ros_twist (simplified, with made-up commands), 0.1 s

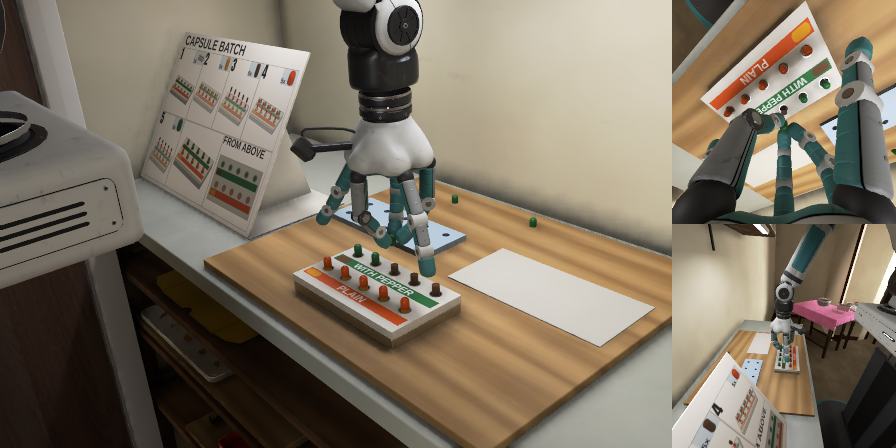R 491 -23 91, 0 0 -100, 100 0 0, 7, tips 0 -12 146, 98 -32 141, 7 9 146, -6 10 146, -90 -29 145. Base. Camera 2 -589 451, 53 74 -41, 79 -61 -8

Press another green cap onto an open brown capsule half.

twist: {linear: {x: 0.001, y: -0.001, z: -0.048}, angular: {x: 0.00, y: 0.00, z: 0.00}}
gripper: {position: 0.000}
thumb: {thumb_x: 0.000, thumb_y: 0.000, thumb_z: 0.000}
index: {index_x: 0.000, index_y: 0.000, index_z: 0.000}
middle: {middle_x: 0.000, middle_y: 0.000, middle_z: 0.000}
ring: {ring_x: 0.000, ring_y: 0.000, ring_z: 0.000}
little: {little_x: 0.000, little_y: 0.000, little_z: 0.000}
cmd_vel: {linear: {x: 0.000, y: 0.000}, angular: {z: 0.00}}
